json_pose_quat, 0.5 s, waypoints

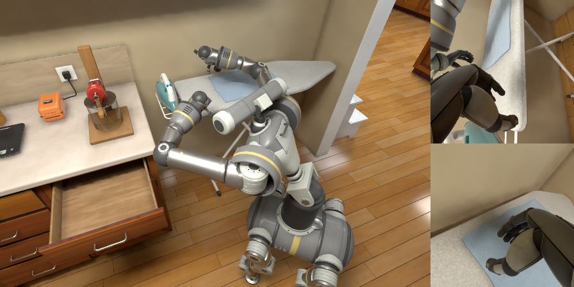R 730 -544 965, 21 -12 -97, -40 -91 2, 37, tips 13 15 104, 18 64 105, 3 64 105, -10 65 102, -23 66 92. L 627 -191 945, 40 -14 -90, 13 99 -9, 23, tips 12 -15 104, 13 -64 105, 5 -37 63, -8 -33 56, -18 -33 50. Camera 137 764 1768, 28 -65 -71, -92 -40 0
{"right": {"position": [0.730, -0.544, 0.965], "rotation": [0.036, 0.971, -0.203, 0.117], "gripper": 0.037, "thumb": [0.013, 0.015, 0.104], "index": [0.018, 0.064, 0.105], "middle": [0.003, 0.064, 0.105], "ring": [-0.010, 0.065, 0.102], "little": [-0.023, 0.066, 0.092]}, "left": {"position": [0.627, -0.191, 0.945], "rotation": [0.211, 0.056, 0.974, -0.058], "gripper": 0.023, "thumb": [0.012, -0.015, 0.104], "index": [0.013, -0.064, 0.105], "middle": [0.005, -0.037, 0.063], "ring": [-0.008, -0.033, 0.056], "little": [-0.018, -0.033, 0.050]}}

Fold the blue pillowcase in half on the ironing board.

{"right": {"position": [0.754, -0.570, 0.945], "rotation": [0.076, 0.937, -0.320, 0.122], "thumb": [0.013, 0.014, 0.104], "index": [0.018, 0.065, 0.105]}, "left": {"position": [0.593, -0.324, 0.935], "rotation": [0.263, 0.256, 0.921, -0.130], "index": [0.013, -0.063, 0.105], "middle": [0.005, -0.036, 0.063]}}
